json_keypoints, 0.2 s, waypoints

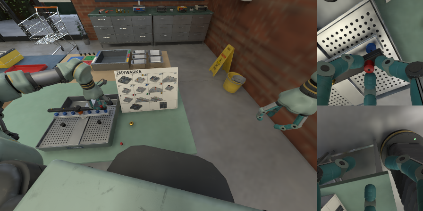R 411 -382 286, 0 0 -100, -87 50 0, 48, tips 0 -32 147, 28 16 147, -28 16 147. L 421 431 162, -3 1 -100, 27 -96 -2, 19, tips 0 17 146, 16 -9 146, -15 -9 146. Base. Camera 100 15 654, 62 12 -78, 20 -98 0
{"right": {"points": [411.4, -382.5, 406.3, 440.9, -399.0, 286.2, 381.8, -365.2, 286.3], "thumb": [0.0, -31.9, 146.8], "index": [28.0, 15.7, 147.0], "middle": [-27.7, 16.1, 146.9]}, "left": {"points": [424.0, 429.4, 281.7, 426.1, 412.3, 161.3, 415.5, 450.1, 162.2], "thumb": [0.0, 16.7, 146.5], "index": [16.0, -9.3, 146.4], "middle": [-15.3, -8.9, 146.4]}, "base": [0.0, 0.0, 0.000]}

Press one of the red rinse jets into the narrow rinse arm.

{"right": {"points": [411.2, -382.3, 406.4, 440.9, -399.0, 286.3, 381.6, -365.0, 286.4], "thumb": [0.0, -32.3, 146.7], "index": [28.1, 15.8, 147.0], "middle": [-28.5, 15.5, 146.8]}, "left": {"points": [424.1, 429.4, 282.1, 426.6, 410.9, 161.7, 415.2, 451.5, 162.6], "thumb": [0.0, 19.0, 146.4], "index": [15.7, -9.4, 146.3], "middle": [-16.5, -10.0, 146.3]}}
